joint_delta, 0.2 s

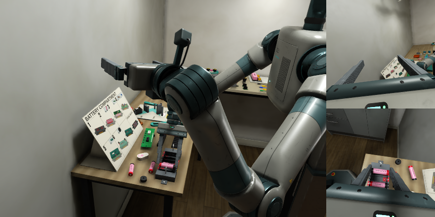R joints 41 17 -63 99 -125 68 -17, 542 111 915, 8 58 -81, 99 -14 0, 67. L joints 40 36 19 103 -83 84 -35, 641 348 1398, 56 -83 -7, -83 -55 -13, 128. Torso joints 864. Camera 519 934 1556, 6 -90 -42, -100 -8 4

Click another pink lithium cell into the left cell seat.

R488499494482492482487490
